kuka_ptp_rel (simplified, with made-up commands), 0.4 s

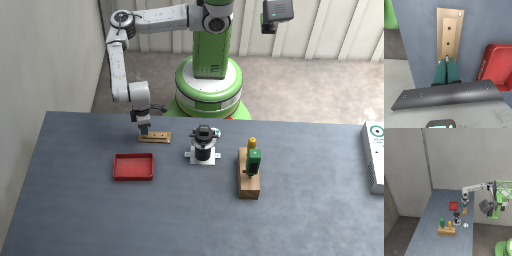R joints 88 87 -99 100 -94 81 -92, 692 -271 912, -1 0 -100, 97 26 0, 8. Torso joints 413. Base. Camera 1807 -57 2344, -62 -1 -78, -4 100 2

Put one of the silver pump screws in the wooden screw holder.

PTP_REL {A1 -0.06, A2 -0.67, A3 -0.76, A4 -0.39, A5 -0.74, A6 -0.66, A7 -0.17}
GRIP(1.5)
